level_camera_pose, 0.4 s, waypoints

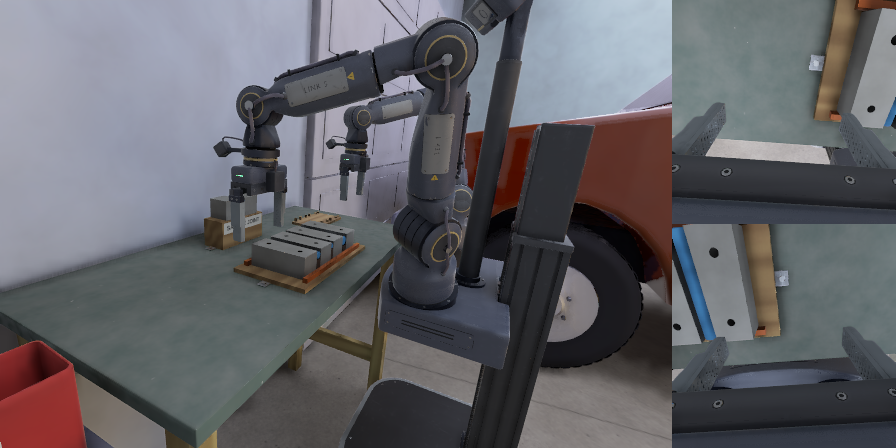R 63 184 1012, 1 100 -1, 45 0 90, 110. L -135 194 629, 0 100 0, 44 0 90, 110. Base. Camera 1167, 2 27 96, 100 -7 0
R516546503501600499545500590110 L466548407500600500544500590110 B500500500

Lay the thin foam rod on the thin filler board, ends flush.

R520548515500600500545500590110
